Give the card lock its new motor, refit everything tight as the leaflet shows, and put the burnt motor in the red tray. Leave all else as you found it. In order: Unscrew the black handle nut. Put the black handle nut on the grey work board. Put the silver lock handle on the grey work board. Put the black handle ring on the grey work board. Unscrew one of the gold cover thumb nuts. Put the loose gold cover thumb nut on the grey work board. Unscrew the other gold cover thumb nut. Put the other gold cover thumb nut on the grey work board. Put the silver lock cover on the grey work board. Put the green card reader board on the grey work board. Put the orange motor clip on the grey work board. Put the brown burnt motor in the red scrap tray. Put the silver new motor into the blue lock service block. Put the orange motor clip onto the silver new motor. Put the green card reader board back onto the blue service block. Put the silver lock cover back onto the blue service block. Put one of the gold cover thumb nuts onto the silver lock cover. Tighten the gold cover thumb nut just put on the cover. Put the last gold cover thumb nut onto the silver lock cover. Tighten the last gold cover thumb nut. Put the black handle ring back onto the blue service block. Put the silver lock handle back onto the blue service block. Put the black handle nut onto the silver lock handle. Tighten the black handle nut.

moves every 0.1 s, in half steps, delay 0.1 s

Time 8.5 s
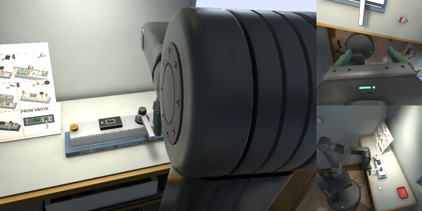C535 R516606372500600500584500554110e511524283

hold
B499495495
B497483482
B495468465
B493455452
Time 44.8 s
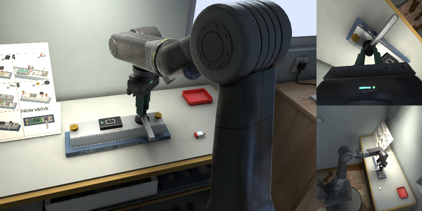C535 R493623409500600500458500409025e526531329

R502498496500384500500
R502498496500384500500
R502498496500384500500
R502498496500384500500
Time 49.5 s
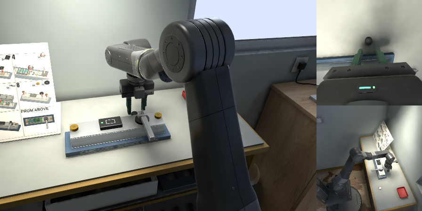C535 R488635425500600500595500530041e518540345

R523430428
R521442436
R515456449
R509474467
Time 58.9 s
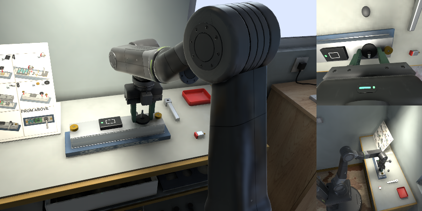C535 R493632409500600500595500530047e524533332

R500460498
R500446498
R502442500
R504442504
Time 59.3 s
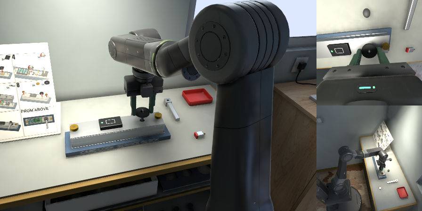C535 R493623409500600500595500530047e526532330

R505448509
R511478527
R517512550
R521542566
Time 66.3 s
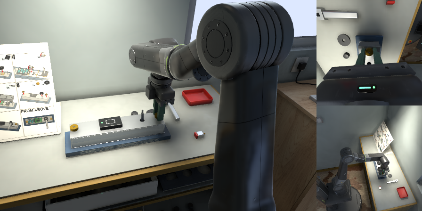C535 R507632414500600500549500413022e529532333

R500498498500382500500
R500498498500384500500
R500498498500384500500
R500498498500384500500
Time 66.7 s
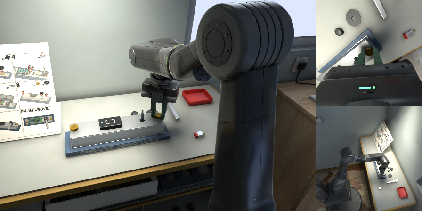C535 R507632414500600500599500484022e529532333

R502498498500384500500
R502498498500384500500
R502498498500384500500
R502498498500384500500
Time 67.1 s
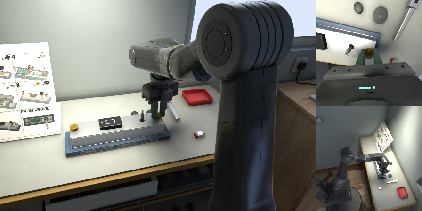C535 R506631414500600500575500566022e529532333

R502498498500382500500
R502498498500382500500
R502498498500384500500
R502498498500384500500
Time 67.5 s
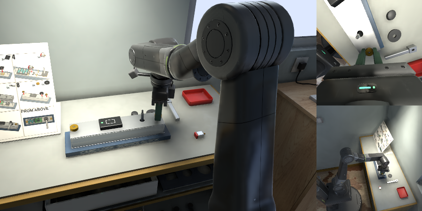C535 R506631414500600500495500600022e529532333

R502498498500384500500
R502498498500384500500
R502498498500384500500
R502498500500384500500
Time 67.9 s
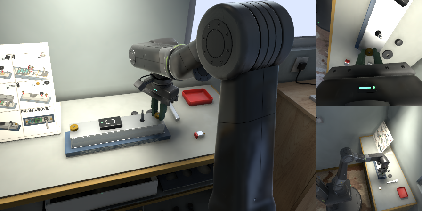C535 R506631414500600500419500559022e529532333

R502498500500382500500
R502498500500410500500
R500498500500458500500
hold
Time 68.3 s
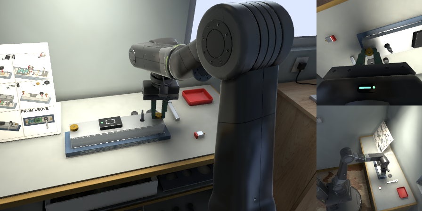C535 R507631414500600500402500482022e529532333

hold
R502498500500500500511
hold
hold
hold
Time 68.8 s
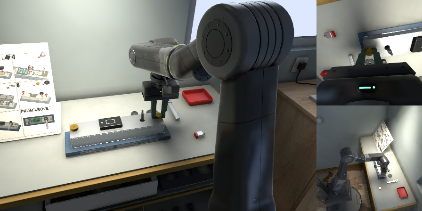C535 R507631414500600500403500477023e529532333

hold
hold
R500498496500508500500
R500498498502550500500
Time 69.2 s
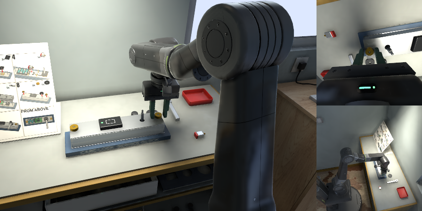C535 R507631414500600500402500480033e529532333

R500500498502594500500
R500500498500612500500
R500498498500616500500
R500498498500618500500
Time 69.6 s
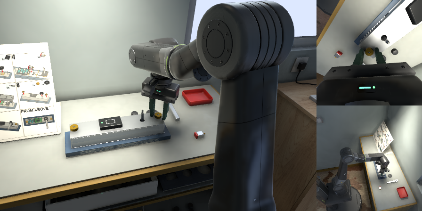C535 R507631414500600500411500546033e529532333

R500498498500616500500
R502498498500616500500
R502498498500616500500
R500500498500616500500
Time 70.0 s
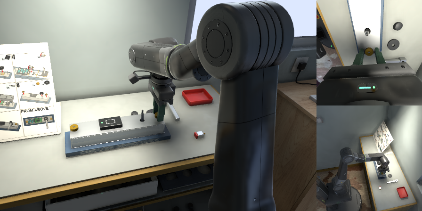C535 R507631414500600500480500598033e529532333

R500500498500616500500
R500498498500616500500
R502498498500618500500
R502498498500618500500
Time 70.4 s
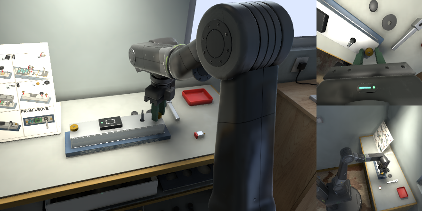C535 R506631414500600500563500577033e529532333

R500498498500616500500
R500498498500616500500
R500500498500616500500
R500500498500616500500
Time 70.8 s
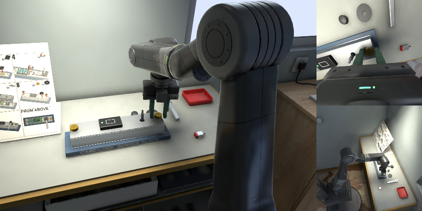C535 R507631414500600499599500488033e529532334

R500498498502616500500
R502498498502616500500
R502498498500616500500
R500498498500616500500
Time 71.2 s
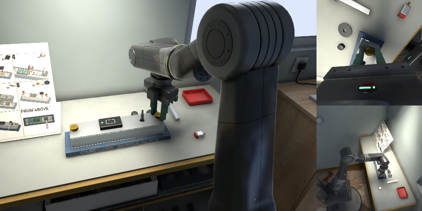C535 R507631414500600500553500415033e529532333

R500498498500616500500
R500498498500616500500
R502500498500616500500
R500500498502616500500
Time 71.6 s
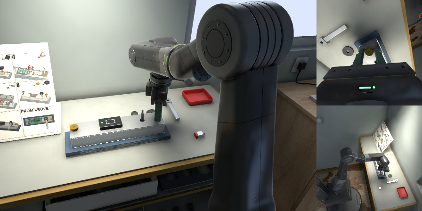C535 R506631414500600499478499402033e529532334

R500498498502610500500
R500498498500568500500
R502498498500522500500
hold
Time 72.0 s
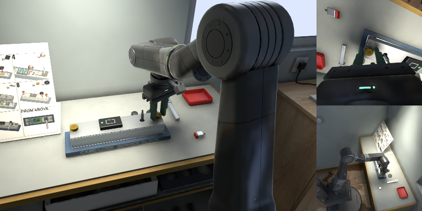C535 R507631414500600500424500435033e529532333

hold
R500498498500500500467
hold
hold
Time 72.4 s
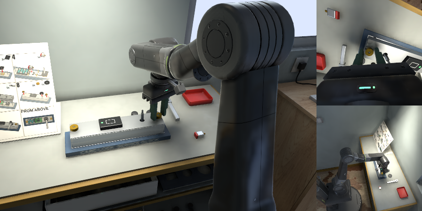C535 R507631414500600500424500435029e529532333

hold
R500500498500492500500
R500500498500450500500
R500500498500406500500
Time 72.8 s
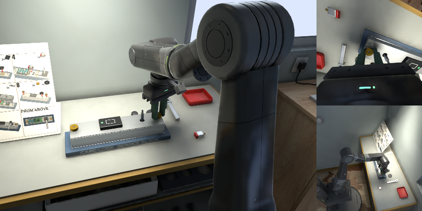C535 R507631414500600500436500423024e529532333

R500500498500388500500
R500500498500384500500
R500500498500384500500
R500500498500384500500
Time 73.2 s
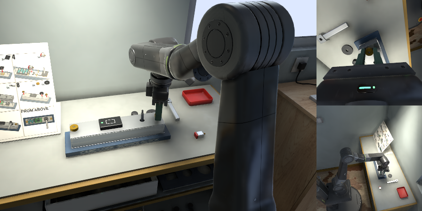C535 R507631414500600500507500400024e529532333

R500500498500384500500
R500500498500384500500
R500500498500382500500
R500500498500382500500
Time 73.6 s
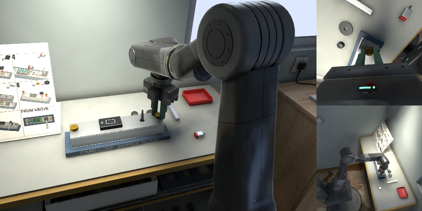C535 R507631414500600500582500443024e529532333

R500500498500384500500
R500500498500384500500
R500500498500384500500
R502500498500384500500
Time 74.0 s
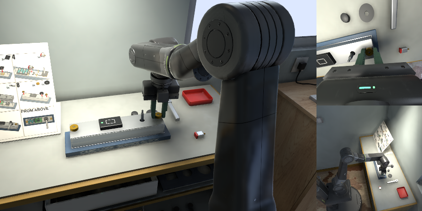C535 R506631414500600500596500528024e529532333

R502500498500384500500
R502500498500384500500
R502500498500384500500
R502500498500382500500
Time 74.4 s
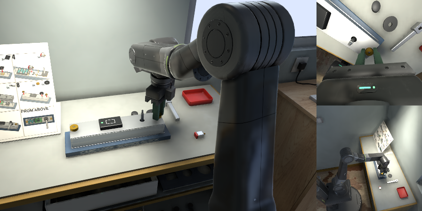C535 R506631414500600500529500596024e529532333

R502500498500382500500
R502500498500384500500
R502500498500384500500
R502500498500384500500
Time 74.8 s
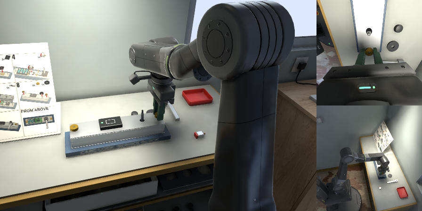C535 R506631414500600500453500588024e529532333

R502500498500384500500
R502500498500384500500
R502500498500384500500
R502500498500390500500
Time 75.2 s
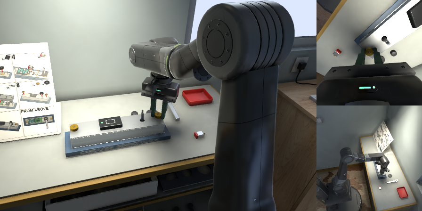C535 R506631414500600500402500519024e529532333

R500500498500432500500
R500500498500478500500
hold
hold
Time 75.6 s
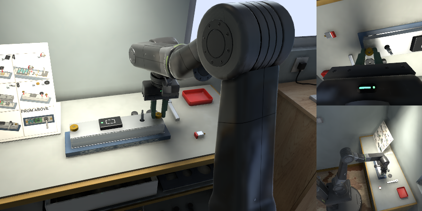C535 R507631414500600500403500478024e529532333

R502500500500500500510
hold
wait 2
R500498498
hold
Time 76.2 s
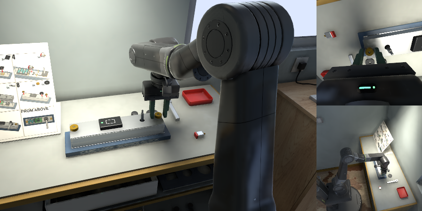C535 R507631414500600500403500478034e529532334

R500498498502526500500
R500498498502574500500
R500498498500606500500
R502498498500614500500
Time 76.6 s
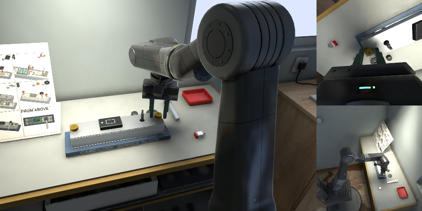C535 R506631414500600500401500515034e529532333

R502500498500616500500
R500500498500616500500
R500498498500616500500
R500498498500618500500
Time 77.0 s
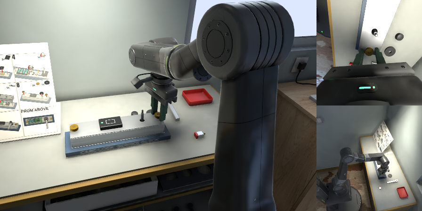C535 R506631414500600500449500586034e529532333

R502498498500618500500
R502500498500616500500
R500498498500616500500
R500498498500616500500
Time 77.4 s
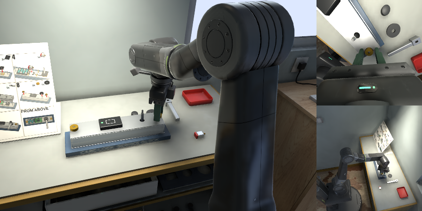C535 R507631414500600500535500594034e529532333

R500498498500616500500
R500500498500616500500
R500500498500616500500
R502498498500616500500
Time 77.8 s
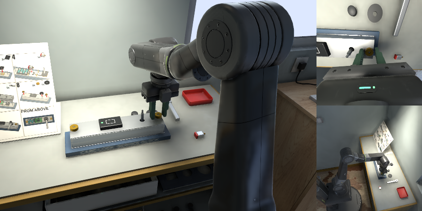C535 R506631414500600500595500532034e529532333

R502498498500616500500
R500498498502616500500
R500498498502616500500
R500498498500616500500
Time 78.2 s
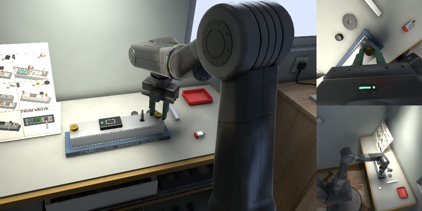C535 R506631414500600500584500447034e529532333

R502500498500618500500
R502500498500618500500
R500498498500616500500
R500498498502616500500
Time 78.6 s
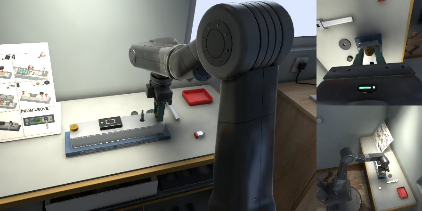C535 R507631414500600499511499401034e529532333

R500498498502616500500
R500498498500616500500
R500498498500590500500
R502500498500542500500
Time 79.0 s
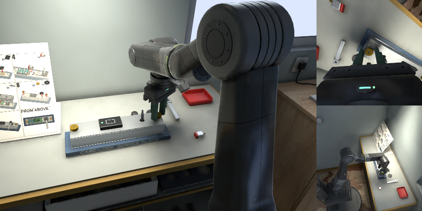C535 R506631414500600500432500427034e529532333

hold
hold
R500498498
R500498498502500500466
hold
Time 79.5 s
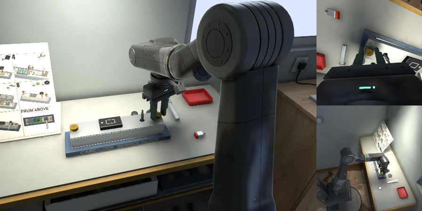C535 R507631414500600500424500434034e529532333

hold
hold
hold
hold
R500498498500474500500
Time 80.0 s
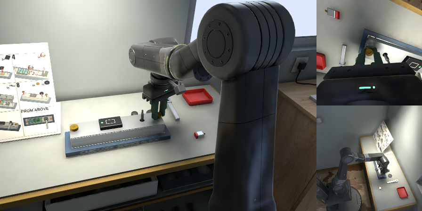C535 R507631414500600500424500434023e529532333

R500498498500426500500
R500498498500394500500
R500498498500384500500
R500498498500384500500
